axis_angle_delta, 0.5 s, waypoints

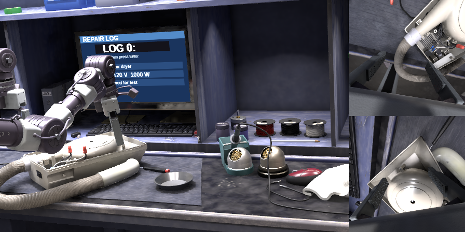R 715 -317 1025, 19 -3 -98, -83 -54 -14, 104. L 508 -79 1078, 0 0 -100, 0 -100 0, 104. Camera -829 -1184 1507, 89 38 -24, 37 -92 -10

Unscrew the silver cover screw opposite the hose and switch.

right position: 2.6 -0.4 -0.1; rotation: 0.23 0.97 -0.01 3.1; gripper: 4.8
left position: 0.0 0.0 0.0; rotation: -0.78 -0.62 0.04 0.1
